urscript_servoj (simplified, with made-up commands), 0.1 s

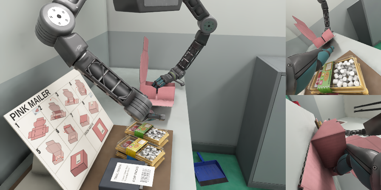R joints -37 37 -24 76 -48 68 -6, 67 -182 823, 40 66 -64, -37 75 55, 0, tips 3 44 122, 21 50 125, 6 55 125, -12 60 123. L joints -30 56 -99 85 -113 -56 119, -223 242 848, 7 -12 -99, -50 85 -14, 28, tips 56 -104 74, 27 -141 100, 5 -154 101, -18 -146 96. Torso joints 577. Base. Camera -717 851 1358, 60 -69 -40, -75 -66 1
right: servoj([-0.6465, 0.6376, -0.4254, 1.3334, -0.8335, 1.1833, -0.1044])
right: rq_move(255)
right: set_thumb([0.003, 0.044, 0.122])
right: set_index([0.021, 0.050, 0.125])
right: set_middle([0.006, 0.055, 0.125])
right: set_ring([-0.012, 0.060, 0.123])
left: servoj([-0.5310, 0.9845, -1.7247, 1.4812, -1.9686, -0.9802, 2.0690])
left: rq_move(180)
left: set_thumb([0.056, -0.104, 0.074])
left: set_index([0.027, -0.141, 0.100])
left: set_middle([0.005, -0.154, 0.101])
left: set_ring([-0.018, -0.146, 0.096])
set_torso([0.577])
set_base([0.000, 0.000, 0.0000])

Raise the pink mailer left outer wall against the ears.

right: servoj([-0.5345, 0.5795, -0.4689, 1.1457, -0.7992, 1.3623, -0.1040])
right: set_thumb([0.019, 0.079, 0.102])
right: set_index([0.019, 0.030, 0.114])
right: set_middle([0.005, 0.043, 0.119])
right: set_ring([-0.012, 0.050, 0.119])
left: servoj([-0.5325, 0.9888, -1.7254, 1.4840, -1.9688, -0.9822, 2.0687])
left: set_index([0.027, -0.144, 0.096])
left: set_middle([0.004, -0.154, 0.102])
left: set_ring([-0.018, -0.148, 0.095])
set_torso([0.576])
set_base([0.000, 0.000, -0.0002])
